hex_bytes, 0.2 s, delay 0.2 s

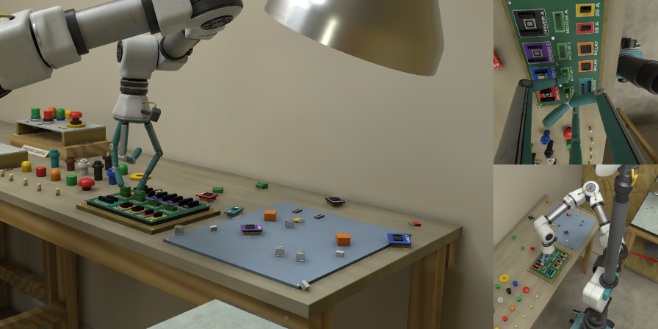R -257 365 1406, -8 100 -2, -97 -8 -25, 51, tips 0 -25 200, -38 -22 123, -23 13 199. Base. Camera 418, 0 22 98, 100 -2 0

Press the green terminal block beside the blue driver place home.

800800800800800800A6E8007ED7E9800800800800800800800800800
